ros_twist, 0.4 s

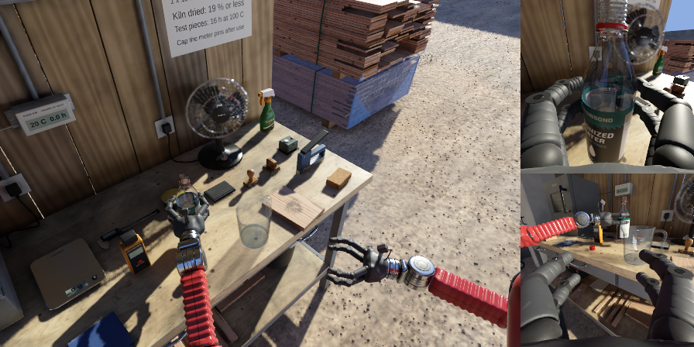R 485 157 1020, 16 99 0, 99 -16 0, 91, tips 18 -55 147, 18 52 148, -18 52 148, -18 -50 148. L 649 616 1072, 96 26 0, 26 -96 0, 66, tips 18 43 147, 18 -39 146, -18 -39 146, -18 42 147. Camera -101 345 1822, 77 3 -64, 5 -100 0

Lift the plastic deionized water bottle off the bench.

right_twist: {linear: {x: 0.001, y: 0.010, z: -0.005}, angular: {x: 0.00, y: 0.00, z: 0.00}}
right_gripper: {position: 0.100}
right_thumb: {thumb_x: 0.000, thumb_y: -0.016, thumb_z: -0.003}
right_index: {index_x: 0.000, index_y: 0.029, index_z: -0.003}
right_middle: {middle_x: 0.000, middle_y: 0.032, middle_z: -0.003}
right_ring: {ring_x: 0.000, ring_y: -0.034, ring_z: -0.003}
left_twist: {linear: {x: -0.203, y: -0.126, z: 0.056}, angular: {x: 0.00, y: -0.01, z: -0.18}}
left_gripper: {position: 0.051}
left_thumb: {thumb_x: 0.000, thumb_y: 0.000, thumb_z: 0.000}
left_index: {index_x: 0.000, index_y: 0.000, index_z: 0.000}
left_middle: {middle_x: 0.000, middle_y: 0.000, middle_z: 0.000}
left_ring: {ring_x: 0.000, ring_y: 0.000, ring_z: 0.000}
